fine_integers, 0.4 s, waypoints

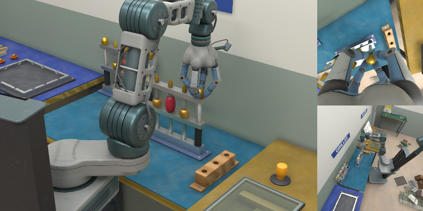R 495 -200 1036, -1 0 -100, -99 -11 1, 21, tips 0 -19 156, 22 0 157, 0 21 157, -18 0 157. Base. Camera -829 -720 1709, 80 40 -45, 44 -90 -1
49505,-19972,103572,23341,-20967,-64,2075,0,-1923,15597,2218,0,15737,0,2052,15735,-1785,0,15662,0,0,0

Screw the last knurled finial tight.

49517,-20064,103868,23182,-21158,-40,2280,0,-2150,15619,2437,0,15743,0,2289,15753,-2024,0,15675,0,0,0
